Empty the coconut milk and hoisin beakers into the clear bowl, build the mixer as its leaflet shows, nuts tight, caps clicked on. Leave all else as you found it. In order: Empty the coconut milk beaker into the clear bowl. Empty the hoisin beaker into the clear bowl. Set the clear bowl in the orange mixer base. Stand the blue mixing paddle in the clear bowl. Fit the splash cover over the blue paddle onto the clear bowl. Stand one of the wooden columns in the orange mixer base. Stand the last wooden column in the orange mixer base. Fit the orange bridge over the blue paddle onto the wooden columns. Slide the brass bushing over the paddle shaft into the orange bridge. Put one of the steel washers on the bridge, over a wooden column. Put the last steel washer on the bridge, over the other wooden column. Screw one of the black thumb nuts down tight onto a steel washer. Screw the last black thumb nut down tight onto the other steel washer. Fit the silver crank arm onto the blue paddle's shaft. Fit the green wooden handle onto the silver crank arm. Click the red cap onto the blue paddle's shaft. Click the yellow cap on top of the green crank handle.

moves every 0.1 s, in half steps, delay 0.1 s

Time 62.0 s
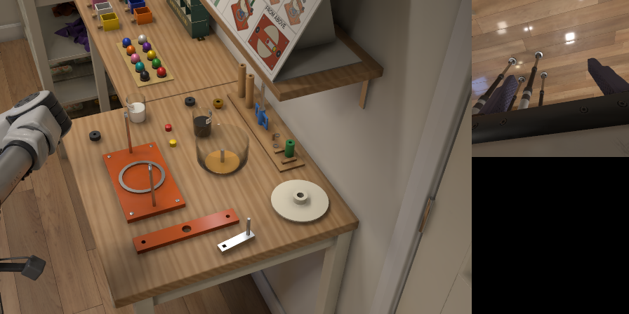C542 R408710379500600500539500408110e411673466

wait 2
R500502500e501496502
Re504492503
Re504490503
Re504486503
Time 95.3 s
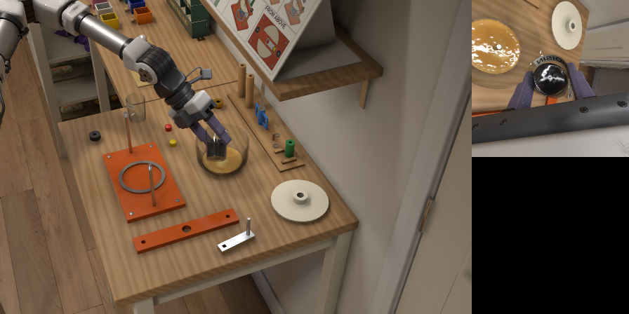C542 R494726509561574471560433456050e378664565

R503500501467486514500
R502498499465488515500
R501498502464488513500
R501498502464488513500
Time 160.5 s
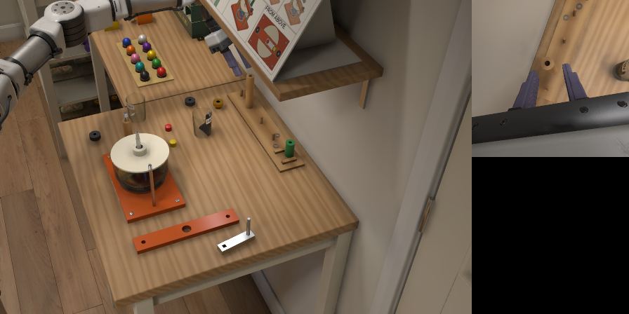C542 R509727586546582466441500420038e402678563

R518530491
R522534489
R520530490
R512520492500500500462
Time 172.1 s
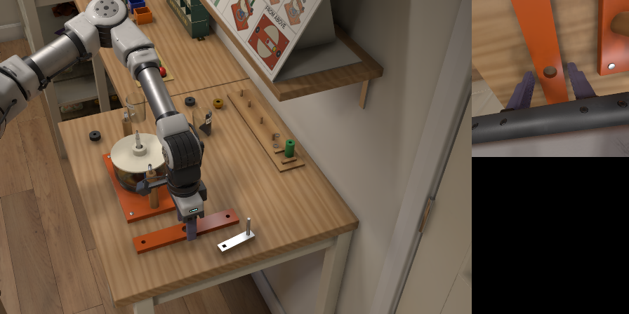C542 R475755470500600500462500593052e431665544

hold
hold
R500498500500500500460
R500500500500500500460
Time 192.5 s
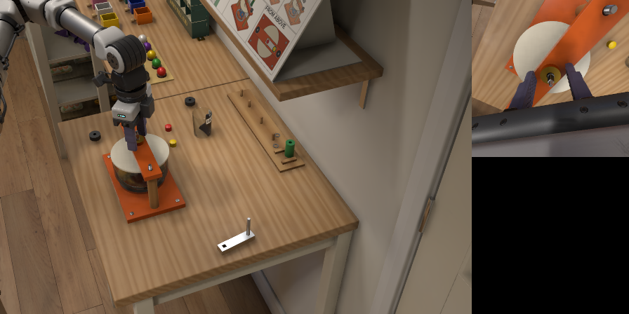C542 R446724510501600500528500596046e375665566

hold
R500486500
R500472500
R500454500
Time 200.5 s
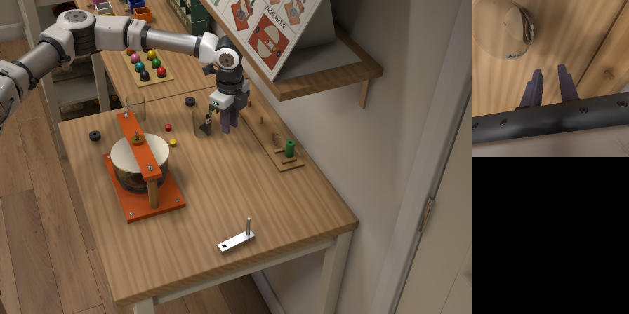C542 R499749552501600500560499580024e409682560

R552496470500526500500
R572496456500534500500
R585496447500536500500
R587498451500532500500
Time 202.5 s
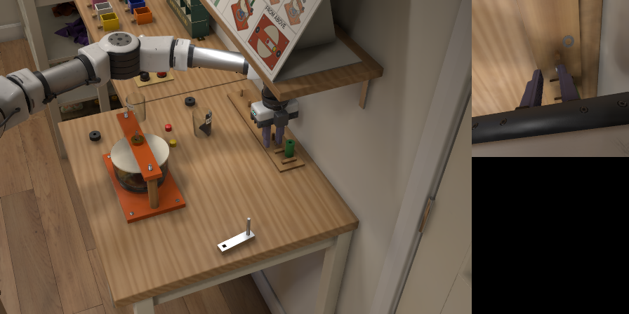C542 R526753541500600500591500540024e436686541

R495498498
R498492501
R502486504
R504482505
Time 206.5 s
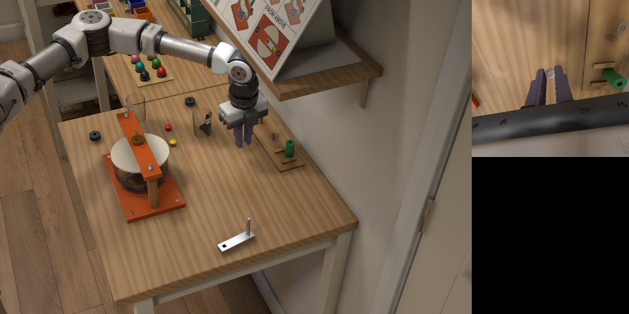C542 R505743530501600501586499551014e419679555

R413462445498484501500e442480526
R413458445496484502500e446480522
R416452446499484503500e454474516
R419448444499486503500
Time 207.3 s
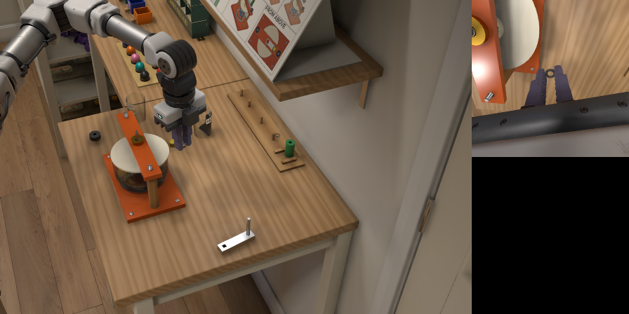C542 R470724506501600500571499570014e399667562

R437460426499482503500
R443466430498484501500
R457476443498486501500
R468486458498490501500
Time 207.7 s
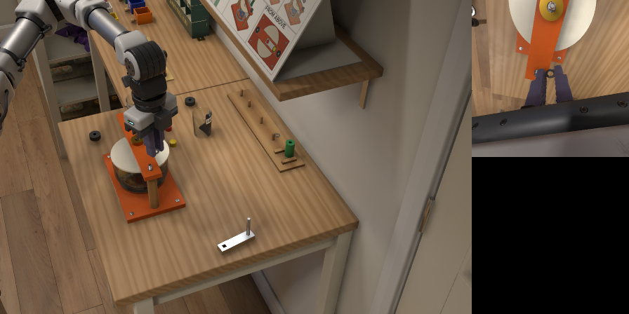C542 R457717492501600500563499578014e398660561

R481502476498494501500
R492512488
hold
hold
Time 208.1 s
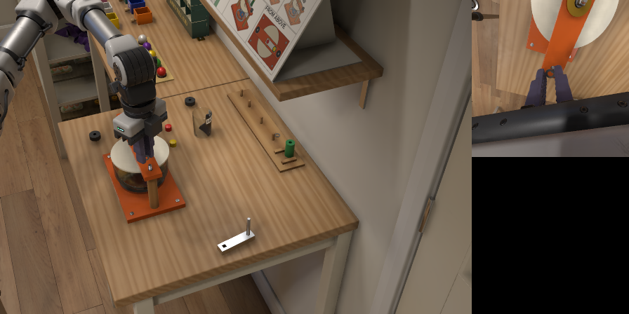C542 R453717488501600500559500580014e399658560

R500500500
hold
R500502500
R504504500
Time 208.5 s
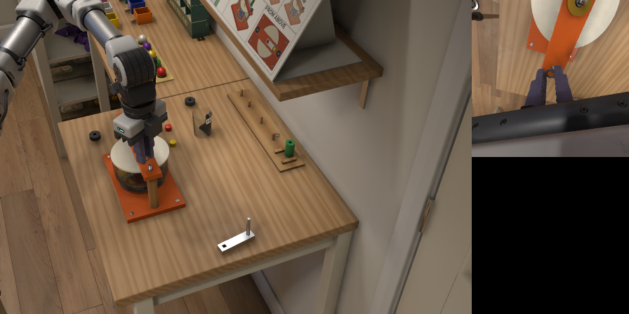C542 R453717488501600500559500580014e399658560

R508508498
R510510497
R508510498
R506508499
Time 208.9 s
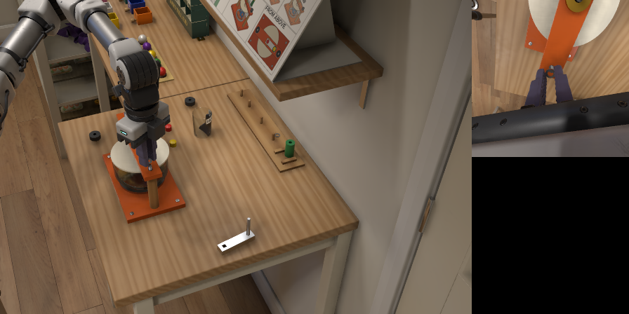C542 R455719487500600500559500580014e400659560

R503508501
R500512500
R500516500
R500516500
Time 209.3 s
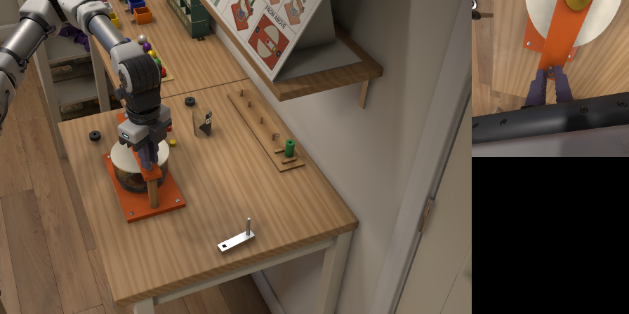C542 R455721487500600500559500580014e401660560

R500514500
R500512500
R500510500
R500506500
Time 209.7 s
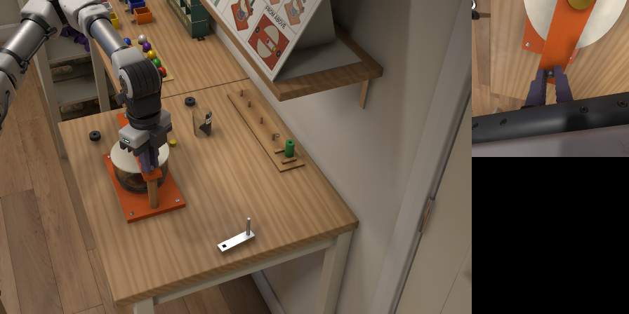C542 R455724487500600500560500580014e401661560

hold
hold
R500502500501500502510
hold
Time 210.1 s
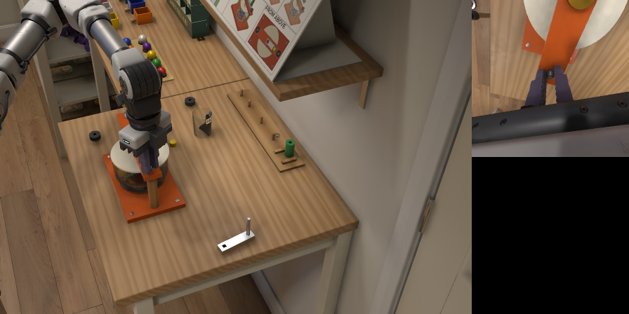C542 R455724487500600500560500580014e402661560

hold
hold
hold
hold
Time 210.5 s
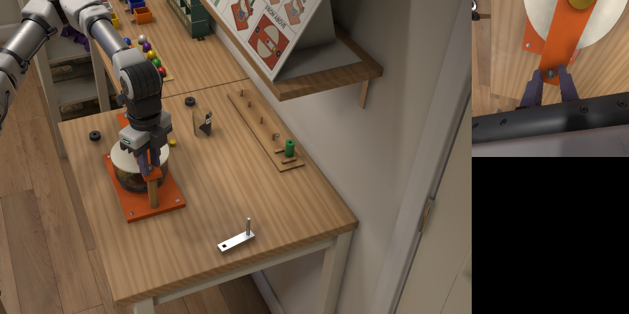C542 R455724487500600500560500580024e402661560

R500488500
R500474500
R500456500e496490500
R503450501500502500500e497488499
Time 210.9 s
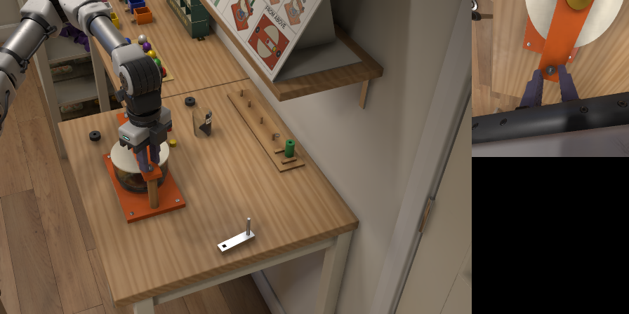C542 R455721487500600500560500580024e402660560

R514468506500510500500e505492496
R531494514501520502500
R554518525503534505500
R574534533504548505500
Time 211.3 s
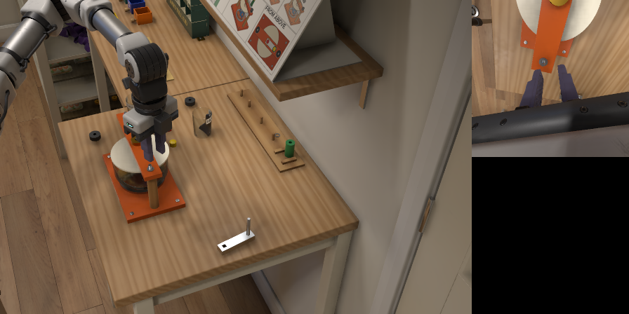C542 R460716489499600501567500574024e403659559

R587544542506560504500
R591546549508566503500
R588548557510574502500
R584548563512578501500
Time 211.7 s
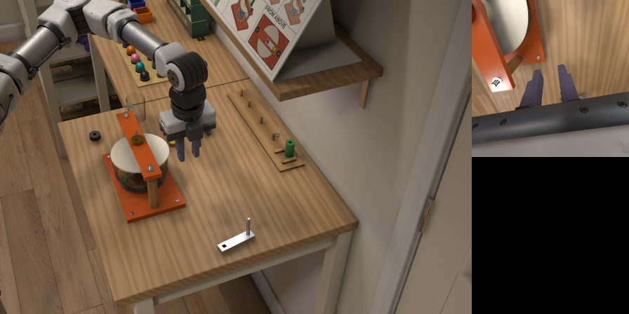C542 R478725498497600506593501538024e412666557

R578544569513582500500
R573542571513582498500
R574540578510580497500
R574536582509574496500
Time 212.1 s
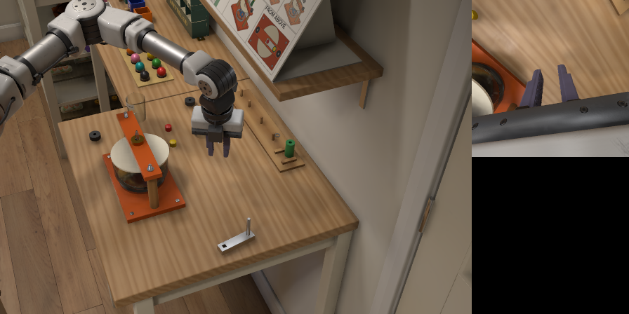C542 R494734512502599514598500480024e418671555

R575532586508562494500
R575530586508552494500
R574526588506540495500
R573522589505530496500
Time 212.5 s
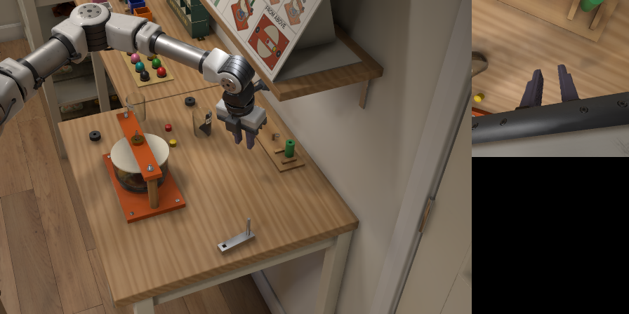C542 R510741529512598516581500441024e419675554

R572518587503522496500
R570514584503516496500
R559514571501512497500
R546512558501508497500
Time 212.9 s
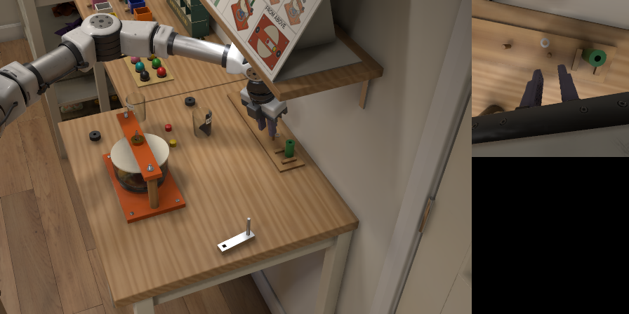C542 R525745547515598515571500430024e426679550

R528514535
R515516517
R505512506
hold
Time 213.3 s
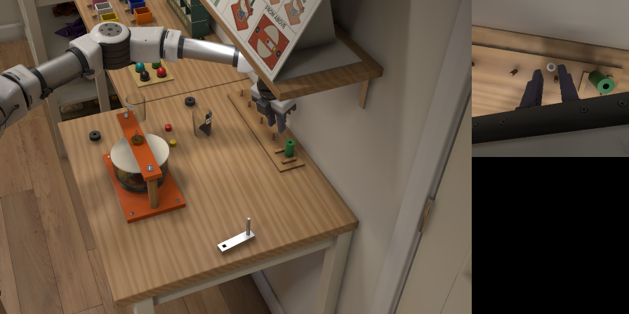C542 R530748553516598515569500428024e430682547

R500500500
hold
R500502500
R503508501
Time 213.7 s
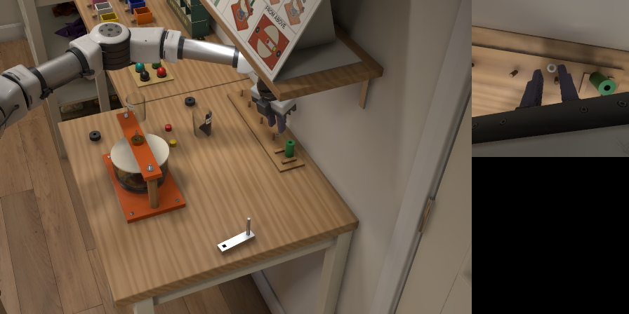C542 R530749553516597515569500428024e430683547

R504516503
R505522502
R505524502
R504520503
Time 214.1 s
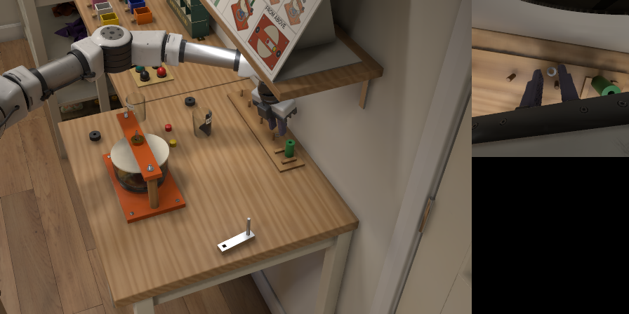C542 R531752553516597515569499428024e431684546

R504514503
R503508501
hold
hold
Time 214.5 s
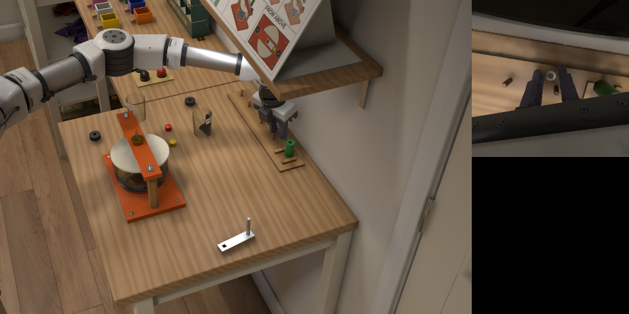C542 R532755554516597515569500428024e432686545

R499502503500502500496
hold
hold
R500502500
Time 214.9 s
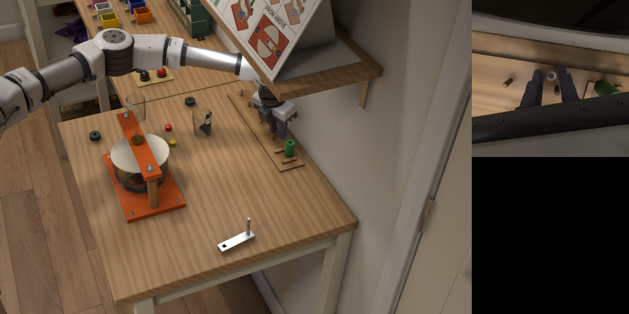C542 R531755554517597515569500427022e432686545

R502502499500500500496
hold
R500502500500500500496
hold
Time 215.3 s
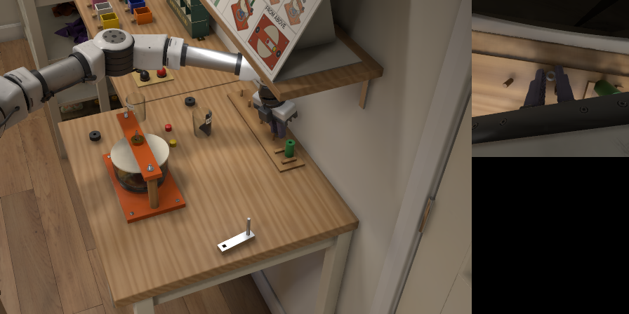C542 R532755554516597515569500427014e432686545

R500502500500500500496
hold
hold
hold
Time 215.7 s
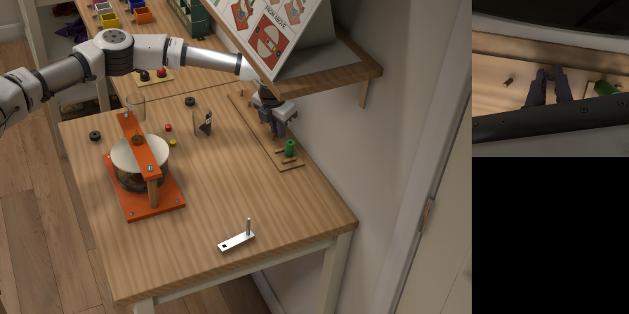C542 R531755554517597515569500427014e432686545

R500488500
R500472500
R497454499500498500500
R488446495500496500500
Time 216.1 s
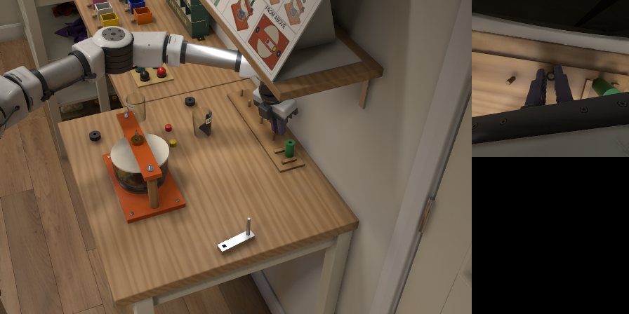C542 R531751554517597515569500427014e432685545

R466456485500490500500
R442470477500484500500
R417480467500478500500e433484546
R401480462498474501500e423482547
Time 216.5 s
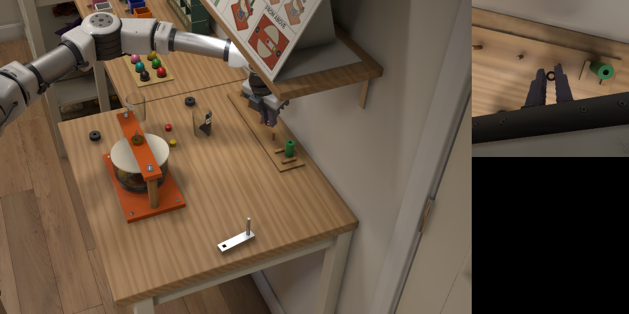C542 R523743551516597517575500434014e426679550

R393482459498472501500
R392480457499470503500
R392474461499466503500
R391468469499462503500
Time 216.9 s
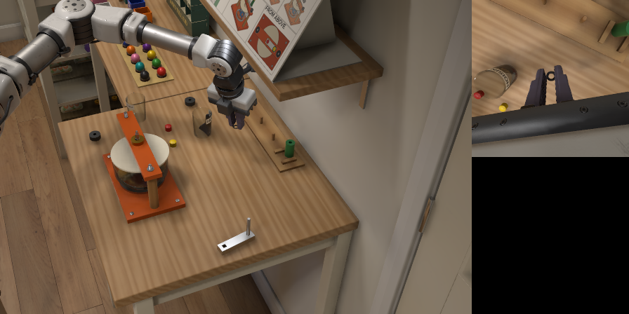C542 R500738542512597520587499451014e410674559

R391462478498454501500
R391454487498448501500
R394446496498444501500
R395444500499442503500e428468508
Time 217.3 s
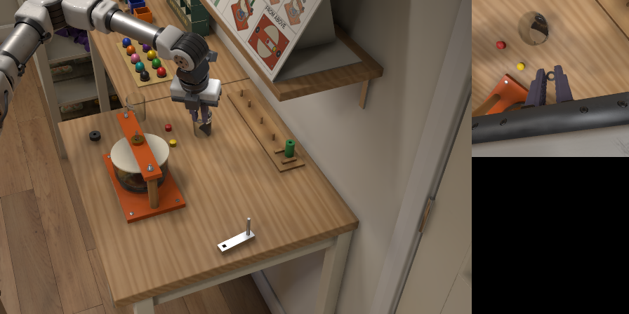C542 R478729539505597523598499482014e395666564

R394448501497444504500
R390456498498448501500
R387466493498456501500
R388478486499464503500
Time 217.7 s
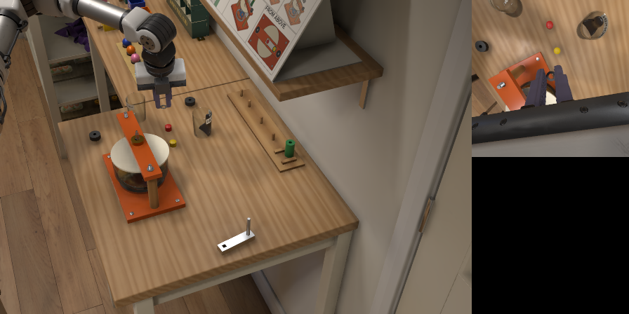C542 R455719539497597522598498521014e378660565

R405486484499472503500
R424492486499480503500
R451498491498488501500
R471504496498492501500
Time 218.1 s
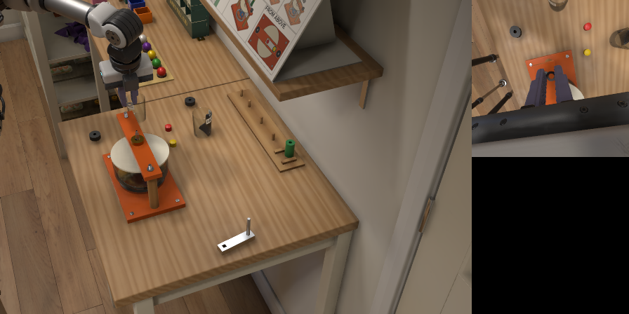C542 R437716536492597521593500538014e361656564

R488506499
hold
hold
hold
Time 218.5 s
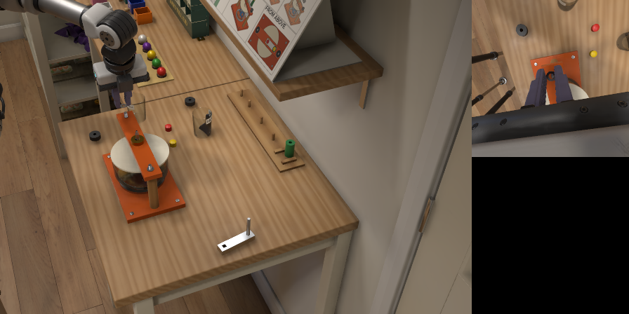C542 R434717536491598520592500540014e358657563

R503502496
R505506493502500499500
R507508492
R505508493
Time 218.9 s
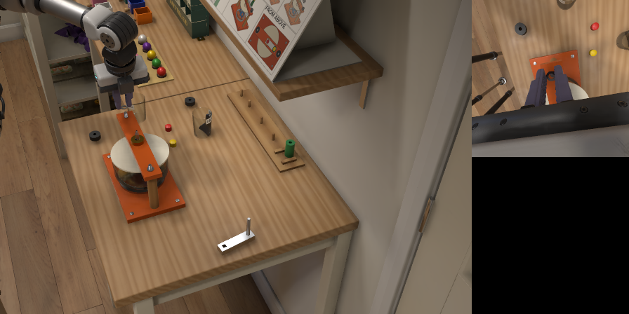C542 R435718535492597521592499540014e359657563

R503508496
R500510500
R500512500
R500514500
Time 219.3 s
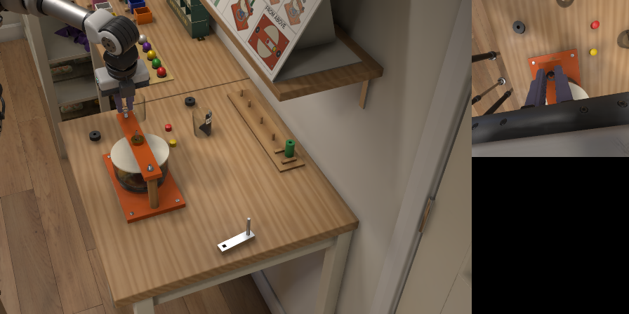C542 R436720534492597521592499540014e360657564

R500516500
R500516500
R500512500
R500510500
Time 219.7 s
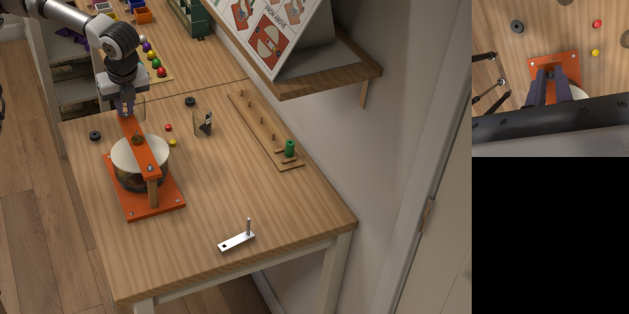C542 R436723534492597521592499540014e361659564

hold
hold
hold
R500500500501500502510
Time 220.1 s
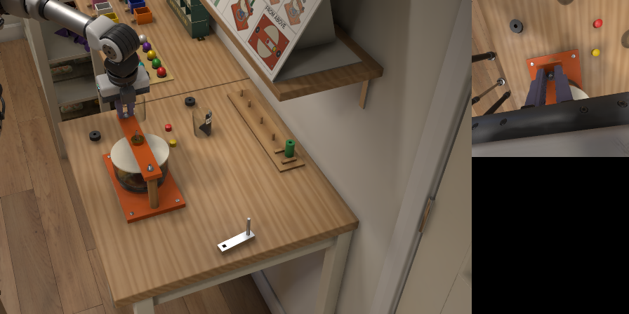C542 R436724534492597521592499540014e361659564

hold
R500500500500500500500
hold
hold
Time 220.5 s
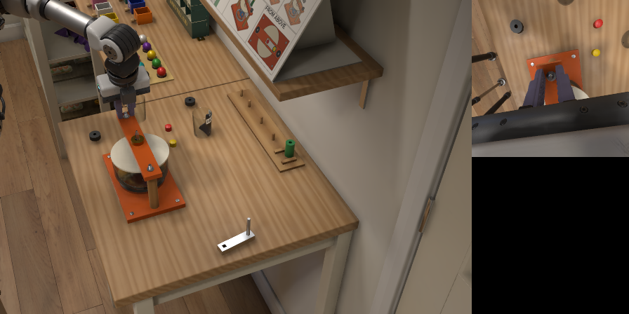C542 R436724534491597521592500540024e361659564

hold
hold
hold
R500490500
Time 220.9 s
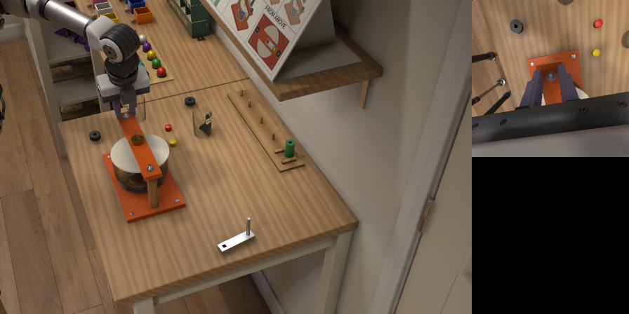C542 R436724534491597521592500540024e361659564

R500478500500498500522
R496470502499490498500
R494470505497480499500
R486480512495460498500
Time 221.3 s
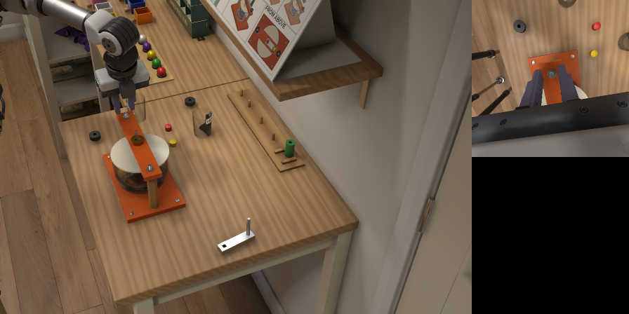C542 R435719535491598520590499544026e360657564

R480492519494444496500
R472506520493434495500
R466516521494428492500
R457532521494426492500
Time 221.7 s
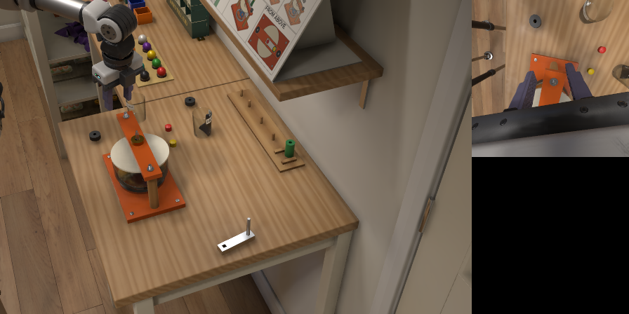C542 R430718538487599511564500577046e354656562

R451546522496426491500
R447560524497426490500e419536480
R447568524499426489500e417542476
R451574524499424489500
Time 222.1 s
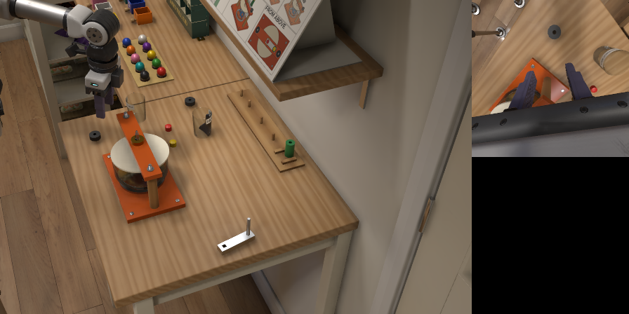C542 R420729543491600501515500599046e339661559

R456574524502426490500
R464568522503436492500
R472558520503446492500
R481540516502462495500
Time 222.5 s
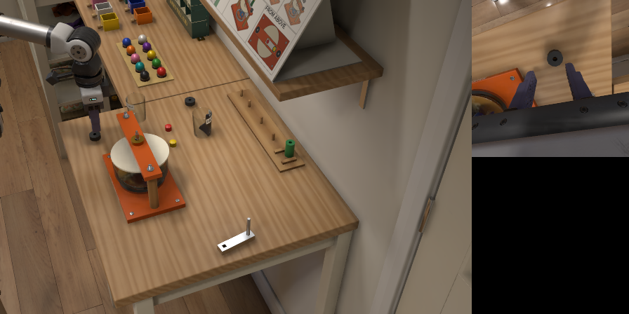C542 R412744548498600499465500594046e325669554

R488524508501478497500
R495510504502490499500
hold
R500500500
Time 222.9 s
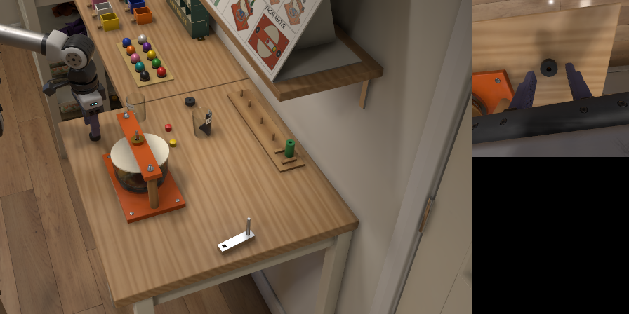C542 R410748550500600500451500587046e321672551

hold
hold
R502506499
R502514499
